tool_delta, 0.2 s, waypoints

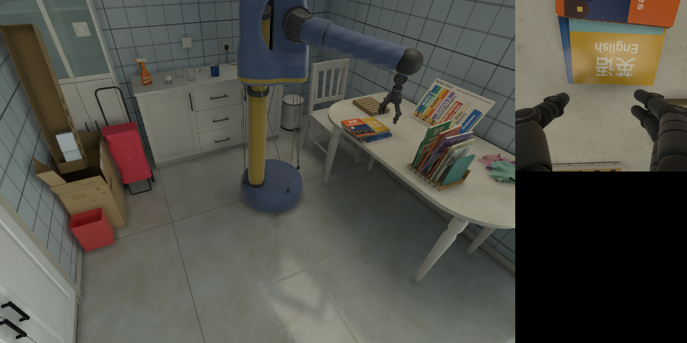R 902 893 1665, 5 100 3, -32 -1 95, 110, tips 0 -67 177, 15 66 179, -15 66 179. Base. Camera 1754, 1 64 77, 100 -1 0

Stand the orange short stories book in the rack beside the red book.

R516498493500501481542t500473499i500521500m500526499 B500500500
